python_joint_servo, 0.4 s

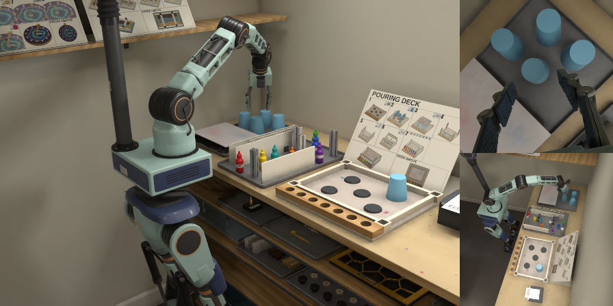R joints -12 55 24 64 -11 47 -28, 656 345 1001, 17 29 -94, 85 -52 0, 70. Torso joints 428. Base. Camera -719 -1345 1647, 54 76 -37, 80 -59 -4
arm.servo_j([-0.211, 0.960, 0.421, 1.122, -0.197, 0.821, -0.493])
arm.gripper.move(0.070)
torso.move(0.428)
base.move(0.000, 0.000, 0.000)

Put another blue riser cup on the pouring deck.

arm.servo_j([-0.258, 1.057, 0.416, 1.012, -0.212, 0.824, -0.509])
